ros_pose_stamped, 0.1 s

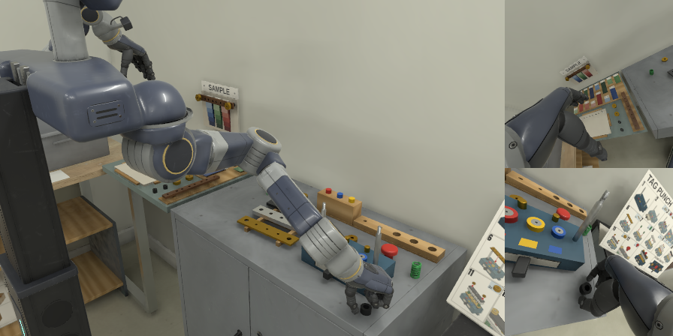R 391 -467 917, 4 2 -100, 90 -44 3, 20, tips 15 22 124, 15 71 125, 7 43 73, -10 41 64, -22 40 58. L 323 330 1303, 0 -1 -100, -97 -26 0, 96, tips 15 12 123, 21 -106 124, 4 -106 125, -13 -107 122, -28 -104 102. Base. Camera -254 -840 1555, 60 69 -40, 74 -67 -2
right_pose: {position: {x: 0.3909, y: -0.4671, z: 0.9168}, orientation: {x: 0.848, y: 0.529, z: 0.023, w: 0.004}}
right_gripper: {position: 0.0195}
right_thumb: {thumb_x: 0.0150, thumb_y: 0.0224, thumb_z: 0.1239}
right_index: {index_x: 0.0151, index_y: 0.0710, index_z: 0.1252}
right_middle: {middle_x: 0.0067, middle_y: 0.0428, middle_z: 0.0734}
right_ring: {ring_x: -0.0103, ring_y: 0.0412, ring_z: 0.0644}
right_little: {little_x: -0.0218, little_y: 0.0395, little_z: 0.0584}
left_pose: {position: {x: 0.3225, y: 0.3302, z: 1.3028}, orientation: {x: 0.794, y: -0.608, z: 0.001, w: 0.003}}
left_gripper: {position: 0.0960}
left_thumb: {thumb_x: 0.0150, thumb_y: 0.0120, thumb_z: 0.1231}
left_index: {index_x: 0.0211, index_y: -0.1057, index_z: 0.1242}
left_middle: {middle_x: 0.0040, middle_y: -0.1062, middle_z: 0.1253}
left_ring: {ring_x: -0.0125, ring_y: -0.1069, ring_z: 0.1215}
left_little: {little_x: -0.0281, little_y: -0.1044, little_z: 0.1022}
base: {forward: 0.0000, left: 0.0000, turn_left: 0.000}

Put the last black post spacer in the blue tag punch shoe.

right_pose: {position: {x: 0.3906, y: -0.4676, z: 0.9166}, orientation: {x: 0.848, y: 0.529, z: 0.025, w: 0.003}}
right_thumb: {thumb_x: 0.0151, thumb_y: 0.0221, thumb_z: 0.1239}
right_index: {index_x: 0.0151, index_y: 0.0706, index_z: 0.1251}
right_middle: {middle_x: 0.0066, middle_y: 0.0431, middle_z: 0.0742}
right_ring: {ring_x: -0.0103, ring_y: 0.0402, ring_z: 0.0654}
right_little: {little_x: -0.0212, little_y: 0.0392, little_z: 0.0592}
left_pose: {position: {x: 0.3226, y: 0.3303, z: 1.3028}, orientation: {x: 0.794, y: -0.608, z: 0.001, w: 0.003}}
base: {forward: 0.0000, left: -0.0001, turn_left: 0.000}
